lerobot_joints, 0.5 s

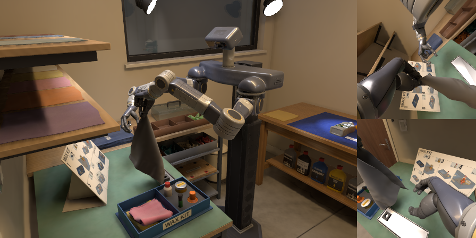R joints -20 104 108 97 -60 -102 -71, 503 -212 1052, -9 64 -76, 99 14 0, 44, tips 15 17 124, 24 76 126, 6 77 125, -10 41 66, -22 40 59. L joints 25 93 -62 81 103 -69 -37, 522 -29 1193, 27 -19 -94, 0 98 -20, 0, tips 16 -39 126, 23 -51 126, 7 -49 127, -10 -43 56, -22 -41 51. Torso joints 602. Base. Camera 955 988 1576, -49 -80 -35, -85 53 -3
{"right_j1.pos": -19.5, "right_j2.pos": 104.5, "right_j3.pos": 107.7, "right_j4.pos": 97.3, "right_j5.pos": -59.6, "right_j6.pos": -101.7, "right_j7.pos": -70.6, "right_grip.pos": 46, "right_thumb_x.pos": 14.9, "right_thumb_y.pos": 17.0, "right_thumb_z.pos": 124.4, "right_index_x.pos": 24.0, "right_index_y.pos": 76.2, "right_index_z.pos": 125.6, "right_middle_x.pos": 6.4, "right_middle_y.pos": 76.6, "right_middle_z.pos": 125.2, "right_ring_x.pos": -9.9, "right_ring_y.pos": 40.7, "right_ring_z.pos": 65.9, "right_little_x.pos": -21.5, "right_little_y.pos": 39.6, "right_little_z.pos": 59.4, "left_j1.pos": 24.9, "left_j2.pos": 93.0, "left_j3.pos": -61.8, "left_j4.pos": 80.7, "left_j5.pos": 102.7, "left_j6.pos": -69.4, "left_j7.pos": -36.7, "left_grip.pos": 0, "left_thumb_x.pos": 15.5, "left_thumb_y.pos": -39.4, "left_thumb_z.pos": 125.7, "left_index_x.pos": 23.4, "left_index_y.pos": -51.4, "left_index_z.pos": 125.9, "left_middle_x.pos": 6.8, "left_middle_y.pos": -49.2, "left_middle_z.pos": 126.7, "left_ring_x.pos": -9.6, "left_ring_y.pos": -42.7, "left_ring_z.pos": 55.9, "left_little_x.pos": -21.8, "left_little_y.pos": -41.5, "left_little_z.pos": 50.7, "t1.pos": 602.1, "forward.pos": 0.0, "left.pos": 0.0, "turn_left.pos": 0.0}

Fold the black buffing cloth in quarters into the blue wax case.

{"right_j1.pos": -19.5, "right_j2.pos": 104.5, "right_j3.pos": 107.7, "right_j4.pos": 97.3, "right_j5.pos": -59.6, "right_j6.pos": -101.7, "right_j7.pos": -70.6, "right_grip.pos": 46, "right_thumb_x.pos": 14.8, "right_thumb_y.pos": 17.3, "right_thumb_z.pos": 124.3, "right_index_x.pos": 24.0, "right_index_y.pos": 76.0, "right_index_z.pos": 125.5, "right_middle_x.pos": 6.5, "right_middle_y.pos": 76.4, "right_middle_z.pos": 125.2, "right_ring_x.pos": -9.9, "right_ring_y.pos": 40.7, "right_ring_z.pos": 65.9, "right_little_x.pos": -21.3, "right_little_y.pos": 39.6, "right_little_z.pos": 59.5, "left_j1.pos": 23.2, "left_j2.pos": 89.9, "left_j3.pos": -57.5, "left_j4.pos": 76.3, "left_j5.pos": 108.1, "left_j6.pos": -76.2, "left_j7.pos": -56.3, "left_grip.pos": 0, "left_thumb_x.pos": 16.5, "left_thumb_y.pos": -58.8, "left_thumb_z.pos": 118.8, "left_index_x.pos": 21.3, "left_index_y.pos": -43.0, "left_index_z.pos": 122.7, "left_middle_x.pos": 5.2, "left_middle_y.pos": -39.0, "left_middle_z.pos": 121.2, "left_ring_x.pos": -9.7, "left_ring_y.pos": -42.9, "left_ring_z.pos": 55.9, "left_little_x.pos": -21.5, "left_little_y.pos": -41.5, "left_little_z.pos": 50.6, "t1.pos": 602.1, "forward.pos": 0.0, "left.pos": 0.1, "turn_left.pos": 0.0}
